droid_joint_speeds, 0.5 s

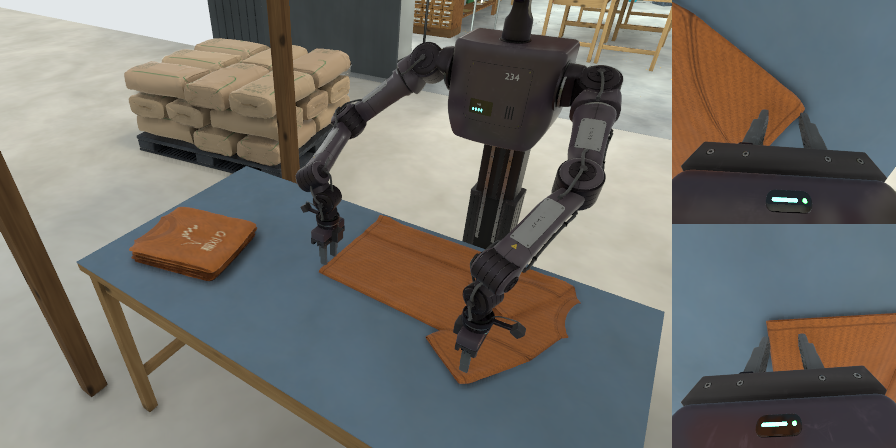R joints 29 45 -39 77 -79 -37 9, 462 -325 56, 1 0 -100, -100 0 -1, 40. L joints 66 13 -87 32 -69 -11 17, 596 181 57, 0 0 -100, 100 0 0, 44. Torso joints 864. Base. Camera 1375 351 962, -67 -48 -57, -57 82 -1

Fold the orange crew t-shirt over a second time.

[0.01, -0.04, -0.10, -0.13, 0.15, 0.03, -0.11, 0.63, -0.05, -0.35, -0.09, -0.68, 0.10, 0.20, -0.27, 0.60, -0.011, 0.000, 0.000, 0.000]
